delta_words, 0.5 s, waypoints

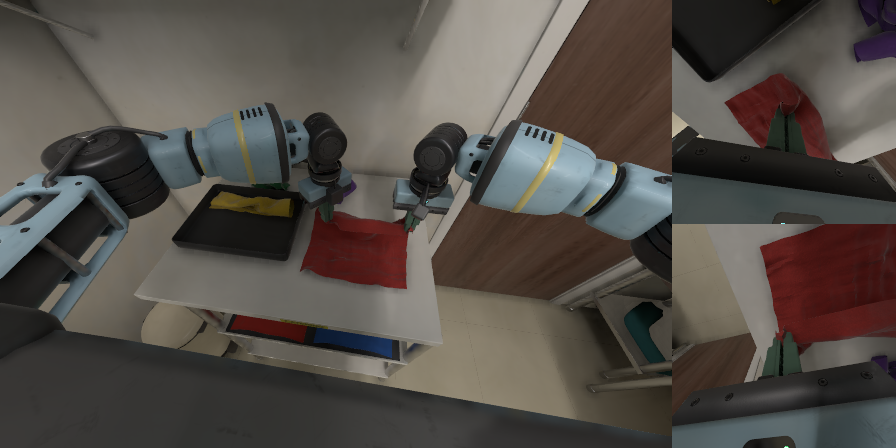R 180 419 350, 0 100 1, -99 0 16, 2. L -23 419 384, 0 100 0, 81 0 59, 2. Base. Head 8 50. Camera 519, 0 76 65, 100 0 0

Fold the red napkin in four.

R down 2 away 2 tipaway 0 close 2 L down 2 away 2 tipaway 0 close 2 B500500500
